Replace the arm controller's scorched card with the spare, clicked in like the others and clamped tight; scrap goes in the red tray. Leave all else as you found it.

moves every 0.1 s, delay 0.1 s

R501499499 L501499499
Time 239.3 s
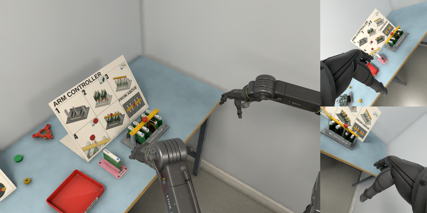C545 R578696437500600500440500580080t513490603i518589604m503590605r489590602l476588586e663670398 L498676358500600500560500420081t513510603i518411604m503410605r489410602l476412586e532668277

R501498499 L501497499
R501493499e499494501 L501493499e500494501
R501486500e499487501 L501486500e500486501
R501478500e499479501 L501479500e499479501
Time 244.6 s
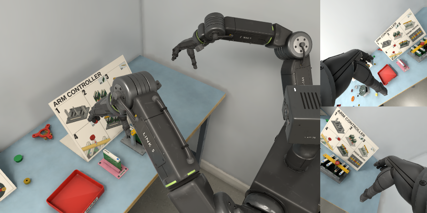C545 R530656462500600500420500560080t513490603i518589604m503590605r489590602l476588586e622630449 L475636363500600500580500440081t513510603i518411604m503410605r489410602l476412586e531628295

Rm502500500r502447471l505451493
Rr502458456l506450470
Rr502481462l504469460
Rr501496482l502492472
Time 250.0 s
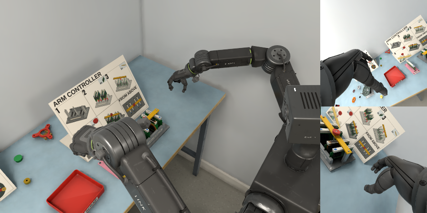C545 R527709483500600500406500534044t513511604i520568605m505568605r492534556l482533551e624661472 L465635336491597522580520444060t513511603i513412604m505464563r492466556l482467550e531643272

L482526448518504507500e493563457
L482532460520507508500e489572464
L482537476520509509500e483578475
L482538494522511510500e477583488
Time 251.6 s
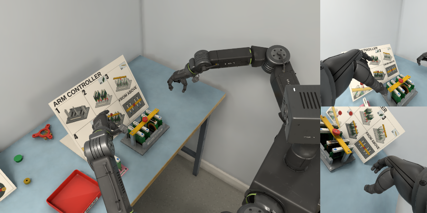C545 R527709483500600500406500534044t513511604i520568605m505568605r492534556l482533551e625660472 L469681409539571559563526427060t513511603i513412604m505464563r492466556l482467550e495699307

L564542577471502499500e502458563
L555540561471498504500e508456557
L544538546473495509500e512456552
L532535533475493512500e516457546
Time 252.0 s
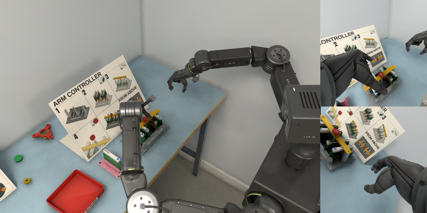C545 R527709484500600500406500534044t513511604i520568605m505568605r492534556l482533551e625661472 L492697437540587529561498421060t513511603i513412604m505464563r492466556l482467550e496682334

L521530523478491515500e518460540
L511525515481490516500e520463535
L503518509484489517500e521466530
L498513505487489517500e521469525
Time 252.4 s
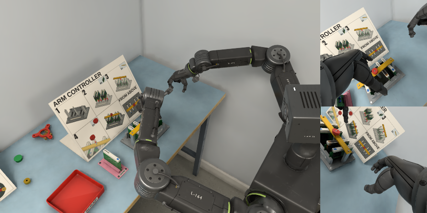C545 R527709484500600500406500534044t513511604i520568605m505568605r492534556l482533551e625660472 L497706443524596512569491428060t513511603i513412604m505464563r492466556l482467550e501672343

L494507502490490516500e519474521
L492504499493492514500e516479517
L492501498495494511500e513485513
L494500498496495508500e510490509
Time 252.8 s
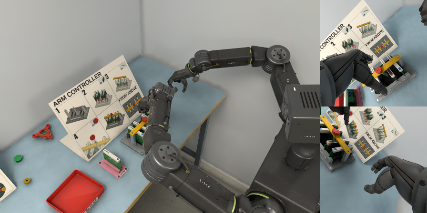C545 R527709484500600500406500534044t513511604i520568605m505568605r492534556l482533551e625660472 L495709444506600502577497437060t513511603i513412604m505464563r492466556l482467550e507662350

L496499498498497505500
L498499498499498503500
hold
hold
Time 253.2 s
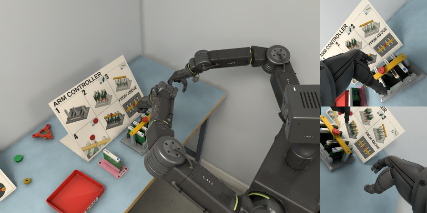C545 R527709484500600500406500534044t513511604i520568605m505568605r492534556l482533551e625660472 L493709443500600500580500440060t513511603i513412604m505464563r492466556l482467550e509660352

L501499499
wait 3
L501499498
L501499497
hold
hold
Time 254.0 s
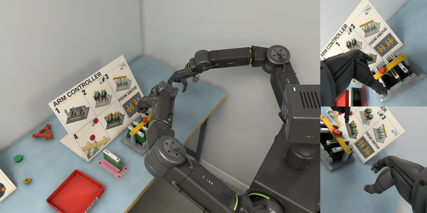C545 R527709484500600500406500534044t513511604i520568605m505568605r492534556l482533551e625661472 L493708443500600500580500440060t513511603i513412604m505464563r492466556l482467550e510659352

hold
L500500499t500496501i500504501
L500501501t500491501i500510501
L500503503t500489501i500512501
L500504505t500487500i500509499
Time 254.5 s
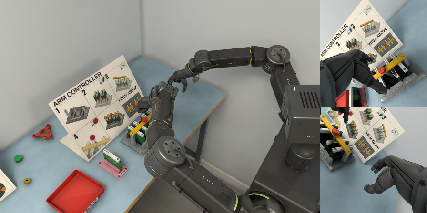C545 R527709484500600500406500534044t513511604i520568605m505568605r492534556l482533551e625661472 L493709443500600500580500440054t513507604i513417606m505464563r492466556l482467550e510660353

L501505508t500488500i500508499
L501506509t500488500i500510500
L500508510t500487500i500513500
L500511511t500489500i500511500
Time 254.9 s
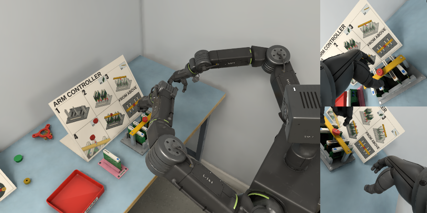C545 R527709484500600500406500534044t513511604i520568605m505568605r492534556l482533551e625660472 L493711447500600500580500440030t513490605i513432605m505464563r492466556l482467550e511662356

L499513509t500495499i500506499m500500499
L500514507t502477494i503523493m500500498r500500498l501500498
L500514504t499500500i500501500m500499500r499500500l501500500
L500513501t500493499i500507499m500499500r500500499
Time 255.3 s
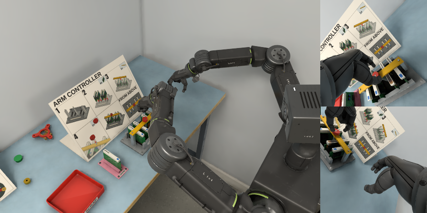C545 R527709484500600500406500534044t513511604i520568605m505568605r492534556l482533551e625660472 L493715450500600500580499440013t513479604i514444604m505464562r492466555l482467550e512664359

L500511499t499508502i498489503m500500501r500500501l500500501
L501510498
L500507498
L501505497
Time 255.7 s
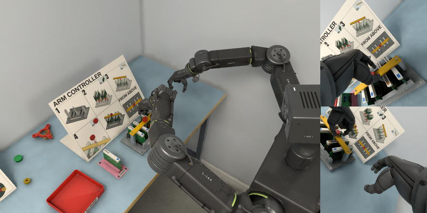C545 R527709484500600500406500534044t513511604i520568605m505568605r492534556l482533551e625660472 L493719450500600500580500440012t513478604i513443605m505463562r492466555l482467550e511666360

L504502491
L508501484e495493488
L506499478e493490482
L500499475
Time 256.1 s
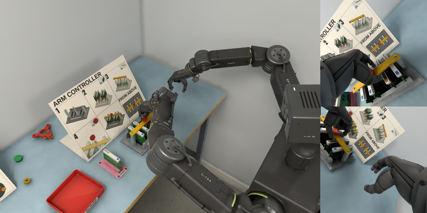C545 R527709484500600500406500534044t513511604i520568605m505568605r492534556l482533551e625660472 L494720448500600500580500440015t513480604i513441605m505463562r492466556l482467550e509665356

L491499477i500501500
L482500479i499506499
L474500483i496509499
L472500490i495515498
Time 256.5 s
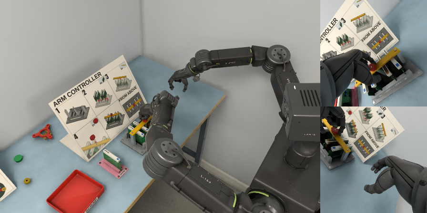C545 R528710485500600499406500534044t513511604i520568605m505568605r492534556l482533551e625660472 L492720443500600500579500439021t512480604i516429606m505463562r492466556l482467550e506664351

L478499503500500500500i498514498
L486499516i500502500
L494500523i500498501
L501500524
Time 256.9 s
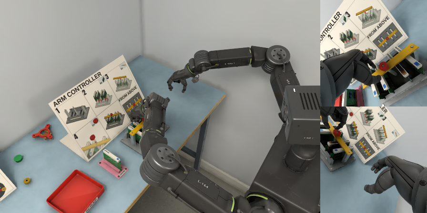C545 R527709483500600500406500534044t513511604i520568605m505568605r492534556l482533551e624660472 L485720442500600500580500439013t512480604i513445605m505463562r492466556l482467550e507667352

L509499520i500498500
L517499516e512500519
L524499510t511494501
L527499504t516491501
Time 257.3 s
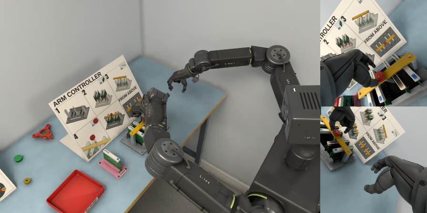C545 R527709483500600500406500534044t513511604i520568605m505568605r492534556l482533551e624660472 L486720449500600500579500439022t501487603i513442605m505463562r492466556l482467550e510669359

L524500494t516487500
L517500484t504495500
L508499476t498500500
L500499473t496502500
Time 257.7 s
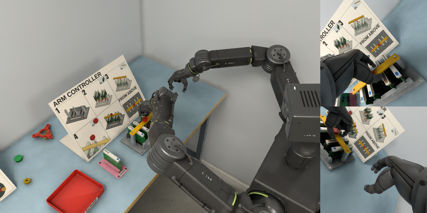C545 R527710484500600500406500534044t513511604i520568605m505568605r492534556l482533551e625660472 L494720449499600500579500439013t517478604i513441605m505463562r492466556l482467550e510666358

L491499477t497502500
L482499479i499506499
L476499484i497511499e495502491
L476499492i497517498
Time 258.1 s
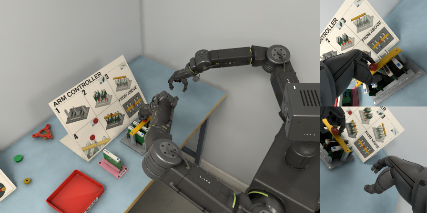C545 R527710484500600500406500534044t513511604i520568605m505568605r492534556l482533551e625660472 L491720442500600500579500439020t513480604i514431606m505463562r492466556l482467550e506664350

L480499505i499512498
L485500516i500501500
L492500522i500497501
L500500523
